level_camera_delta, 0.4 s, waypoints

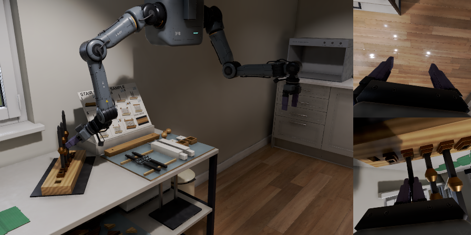R -524 560 1352, -82 56 -10, 12 0 -99, 12. L 614 422 1568, 0 100 0, 74 0 67, 94. Camera 698, 0 30 95, 100 0 0

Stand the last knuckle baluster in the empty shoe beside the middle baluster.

R499507500500500500488 L500500500
